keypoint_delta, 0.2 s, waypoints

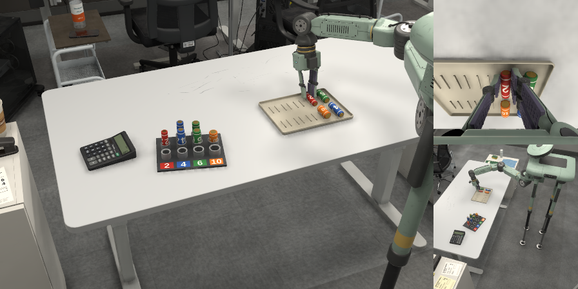R 318 928 1520, 10 97 -24, 93 0 36, 19. Base. Camera 956, -1 61 80, 100 1 0

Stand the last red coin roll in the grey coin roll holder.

R500488500508501503491501497 B500500500
